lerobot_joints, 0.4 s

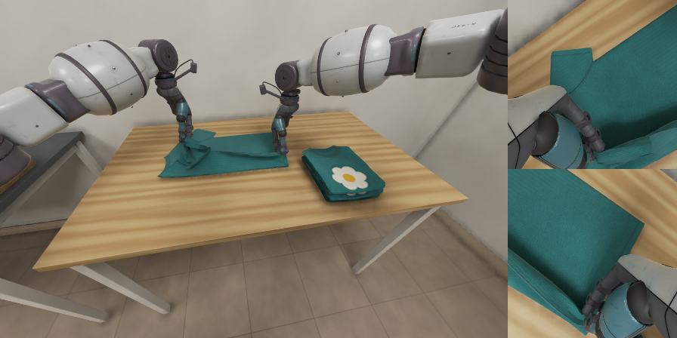R joints -33 143 56 83 113 -77 38, 769 -216 861, -67 1 -75, 75 -1 -67, 0, tips 23 55 151, 32 71 155, 6 64 151. L joints 124 27 -78 66 87 -103 38, 842 141 914, -66 0 -75, -75 0 66, 0, tips 17 -60 149, 33 -62 153, 5 -68 155. Torso joints 291. Base. Head -10 42. Camera 256 -14 1247, 73 -13 -67, -17 -98 0
{"right_j1.pos": -33.2, "right_j2.pos": 143.0, "right_j3.pos": 56.5, "right_j4.pos": 83.5, "right_j5.pos": 112.9, "right_j6.pos": -76.6, "right_j7.pos": 38.4, "right_grip.pos": 0, "right_thumb_x.pos": 23.1, "right_thumb_y.pos": 54.6, "right_thumb_z.pos": 150.7, "right_index_x.pos": 32.0, "right_index_y.pos": 70.8, "right_index_z.pos": 154.8, "right_middle_x.pos": 6.3, "right_middle_y.pos": 64.2, "right_middle_z.pos": 151.5, "left_j1.pos": 123.6, "left_j2.pos": 27.5, "left_j3.pos": -78.2, "left_j4.pos": 66.1, "left_j5.pos": 86.7, "left_j6.pos": -103.0, "left_j7.pos": 38.4, "left_grip.pos": 0, "left_thumb_x.pos": 16.6, "left_thumb_y.pos": -59.6, "left_thumb_z.pos": 148.9, "left_index_x.pos": 33.3, "left_index_y.pos": -61.8, "left_index_z.pos": 153.4, "left_middle_x.pos": 4.9, "left_middle_y.pos": -68.0, "left_middle_z.pos": 155.4, "t1.pos": 290.6, "forward.pos": 0.0, "left.pos": 0.0, "turn_left.pos": 0.0, "pan.pos": -10.0, "tilt.pos": 42.0}

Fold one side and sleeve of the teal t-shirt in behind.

{"right_j1.pos": -33.2, "right_j2.pos": 142.9, "right_j3.pos": 56.7, "right_j4.pos": 83.6, "right_j5.pos": 112.7, "right_j6.pos": -76.6, "right_j7.pos": 38.5, "right_grip.pos": 0, "right_thumb_x.pos": 25.2, "right_thumb_y.pos": 78.8, "right_thumb_z.pos": 139.5, "right_index_x.pos": 29.1, "right_index_y.pos": 48.2, "right_index_z.pos": 144.9, "right_middle_x.pos": 6.3, "right_middle_y.pos": 59.6, "right_middle_z.pos": 149.2, "left_j1.pos": 123.6, "left_j2.pos": 27.5, "left_j3.pos": -78.2, "left_j4.pos": 66.2, "left_j5.pos": 86.6, "left_j6.pos": -102.9, "left_j7.pos": 38.5, "left_grip.pos": 0, "left_thumb_x.pos": 24.7, "left_thumb_y.pos": -81.0, "left_thumb_z.pos": 138.6, "left_index_x.pos": 28.7, "left_index_y.pos": -45.3, "left_index_z.pos": 145.2, "left_middle_x.pos": 6.5, "left_middle_y.pos": -55.2, "left_middle_z.pos": 148.7, "t1.pos": 290.9, "forward.pos": 0.0, "left.pos": 0.0, "turn_left.pos": 0.0, "pan.pos": -10.0, "tilt.pos": 42.0}
